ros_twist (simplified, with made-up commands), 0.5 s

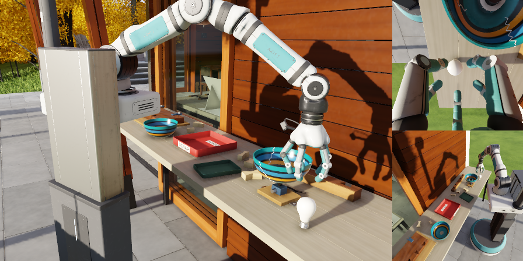R 210 -639 173, -1 0 -100, 24 -97 0, 70, tips 0 -43 146, 41 -13 146, 25 35 147, -25 35 147, -41 -13 147. Base. Camera -669 -878 547, 78 57 -28, 59 -81 1

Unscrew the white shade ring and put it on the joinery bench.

twist: {linear: {x: 0.093, y: 0.086, z: 0.043}, angular: {x: -0.01, y: -0.01, z: -1.79}}
gripper: {position: 0.071}
thumb: {thumb_x: 0.000, thumb_y: 0.000, thumb_z: 0.000}
index: {index_x: 0.000, index_y: 0.000, index_z: 0.000}
middle: {middle_x: 0.000, middle_y: 0.000, middle_z: 0.000}
ring: {ring_x: 0.000, ring_y: 0.000, ring_z: 0.000}
little: {little_x: 0.000, little_y: 0.000, little_z: 0.000}
cmd_vel: {linear: {x: 0.000, y: 0.000}, angular: {z: 0.000}}
